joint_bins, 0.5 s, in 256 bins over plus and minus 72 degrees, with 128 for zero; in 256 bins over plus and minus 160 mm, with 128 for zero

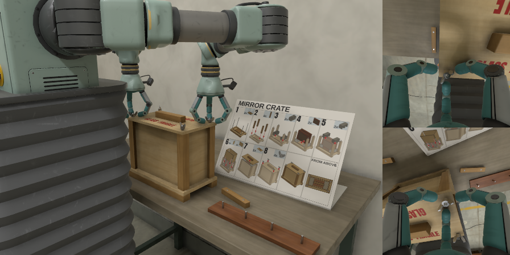R joints 90 32 -98 104 -122 99 -2, 485 -137 1026, 0 0 -100, -73 -69 0, 37, tips 0 -26 132, 23 13 132, -23 13 132. L joints 91 33 -100 131 -126 99 11, 361 116 1028, 0 0 -100, 56 -83 0, 37, tips 0 27 132, 23 -13 133, -23 -13 133. Torso joints 478. Base. Camera -227 -738 1261, 70 67 -26, 69 -72 -1

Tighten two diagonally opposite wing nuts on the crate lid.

134 127 119 128 135 119 66 66 128 128 128 128 128 128 128 128 128 114 128 145 128 116 148 222 67 128 128 128 128 128 128 128 128 128 128 128 128 128
